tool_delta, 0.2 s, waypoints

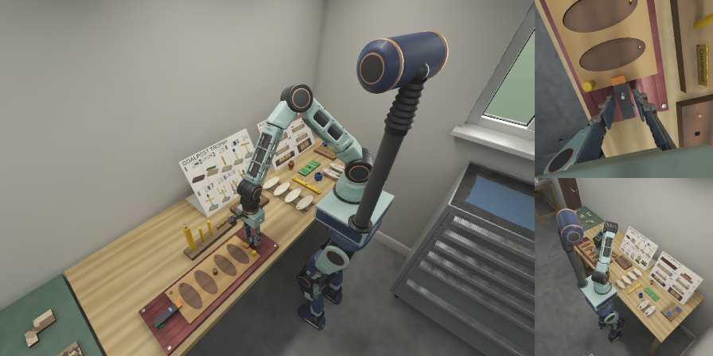R -63 885 645, 0 100 1, -74 -1 67, 40. Base. Camera 942, 0 65 76, 100 0 0

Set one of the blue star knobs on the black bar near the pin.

R488506480500500500520 B500500500
